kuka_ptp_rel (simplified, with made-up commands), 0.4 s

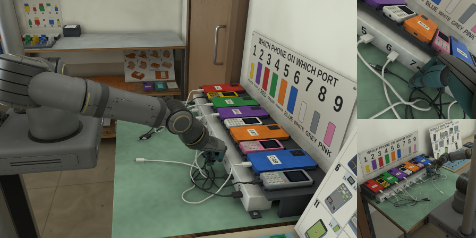R joints 90 70 73 111 106 -28 -161, 488 -142 25, 1 26 -97, 100 -1 0, 0, tips 12 36 105, 14 43 105, 5 38 53. Torso joints 565. Base. Camera 297 -776 502, 14 88 -46, 99 -15 1

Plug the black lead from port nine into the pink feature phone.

PTP_REL {A1 -1.63, A2 -1.23, A3 -0.89, A4 1.61, A5 -1.76, A6 1.60, A7 3.14}
GRIP(4.6)
SET_thumb({thumb_x -0.1, thumb_y -22.5, thumb_z 2.8})
SET_index({index_x -3.0, index_y 20.0, index_z 4.7})
SET_middle({middle_x 0.0, middle_y 0.2, middle_z 7.2})
